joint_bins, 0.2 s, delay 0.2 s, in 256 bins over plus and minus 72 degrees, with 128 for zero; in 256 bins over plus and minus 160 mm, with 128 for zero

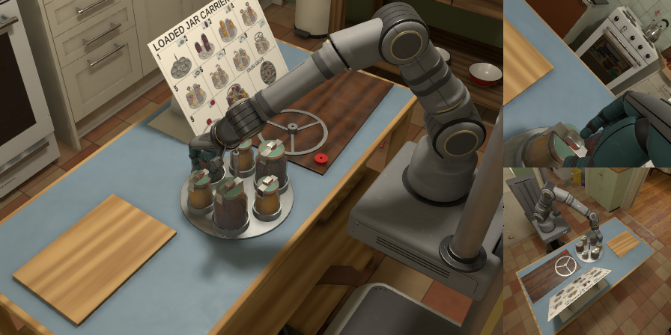R joints -37 27 7 99 -52 38 83, 475 293 929, 0 0 -100, 100 -5 0, 14, tips 13 21 104, 12 59 106, 6 36 62. Torso joints 536. Base. Camera -148 986 1816, 42 -59 -69, -81 -59 0

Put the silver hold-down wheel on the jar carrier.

128 128 128 128 128 128 128 45 128 128 128 128 128 128 128 128 128 128 128 128 128
